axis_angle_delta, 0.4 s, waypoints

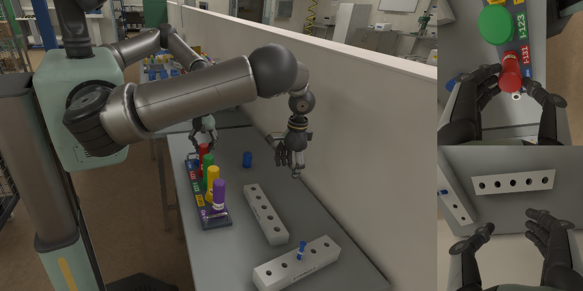R 619 -204 220, 0 0 -100, 17 98 0, 55, tips 0 -37 145, 23 35 146, 0 35 147, -23 35 147. L 441 131 167, 1 0 -100, -89 45 -1, 42, tips 0 31 145, 23 -23 146, 0 -29 147, -23 -22 146. Base. Camera 84 -775 721, 37 79 -49, 91 -41 2

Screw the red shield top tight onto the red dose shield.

right position: 0.0 0.0 0.0; gripper: 5.5; thumb: 0.0 0.0 0.0; index: 0.0 0.1 0.0; middle: 0.0 0.0 0.0; ring: 0.0 0.0 0.0
left position: 0.0 0.0 -0.2; rotation: -0.01 0.00 1.00 8.0; thumb: 0.0 0.0 0.0; index: 0.0 0.8 0.0; middle: 0.0 0.0 0.0; ring: 0.0 0.6 0.0
base: 0.0 0.0 0.0
